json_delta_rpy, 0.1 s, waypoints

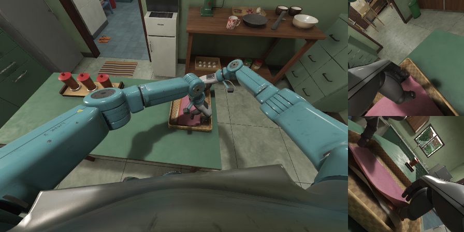R 604 -200 824, 16 23 -96, 18 95 25, 29, tips 15 25 124, 21 69 126, 4 69 126. L 414 -152 826, 6 25 -97, 20 95 26, 28, tips 15 -25 124, 21 -68 126, 4 -68 125. Base. Camera 135 -7 1348, 51 -5 -86, -10 -100 0

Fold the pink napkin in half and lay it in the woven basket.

{"right": {"position": {"x": -0.1, "y": -1.0, "z": 5.0}, "thumb": {"thumb_x": -0.1, "thumb_y": 0.2, "thumb_z": 0.0}, "index": {"index_x": -0.3, "index_y": -0.3, "index_z": -0.3}, "middle": {"middle_x": 0.0, "middle_y": -0.4, "middle_z": -0.8}}, "left": {"position": {"x": -0.1, "y": -1.0, "z": 5.0}, "grip": 0.30, "thumb": {"thumb_x": -0.1, "thumb_y": -0.1, "thumb_z": 0.0}, "index": {"index_x": 0.1, "index_y": -1.3, "index_z": 0.0}, "middle": {"middle_x": 0.0, "middle_y": 0.1, "middle_z": 0.0}}, "base": {"forward": 0.1, "left": 0.5, "turn_left": 0.0}}
